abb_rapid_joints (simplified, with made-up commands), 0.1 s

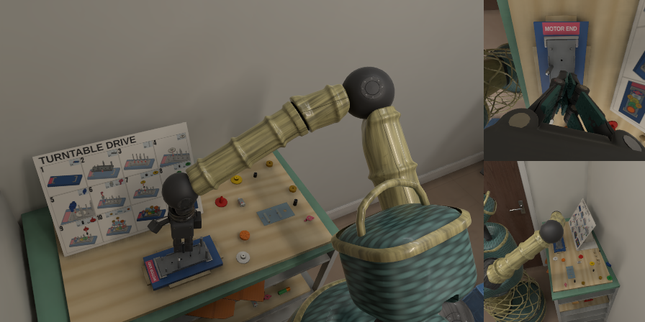R joints 129 3 66 111 -56 -61 14, 513 210 99, -1 0 -100, 97 -24 0, 2. Torso joints 483. Camera -80 359 1059, 63 -32 -71, -37 -92 8
MoveAbsJ [129.2,3.3,65.9,111.0,-55.6,-60.7,13.6], v10, fine, tool0;
g_MoveTo 2.3;
Set_torso [483.0];

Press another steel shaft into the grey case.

MoveAbsJ [129.0,3.1,65.6,111.0,-55.8,-60.3,13.8], v30, fine, tool0;
g_MoveTo 0.3;
